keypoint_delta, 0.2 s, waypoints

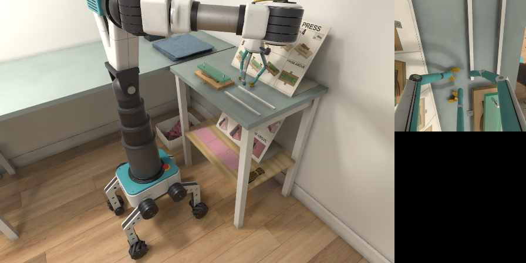R 208 551 1036, -11 99 1, -99 -11 5, 49, tips 0 -30 199, 27 16 200, -27 16 200. Base. Camera 1382, -3 63 77, 100 5 0

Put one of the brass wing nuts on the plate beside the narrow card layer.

R510505499504501500495500501t500498500i499500500m500500500 B500500500
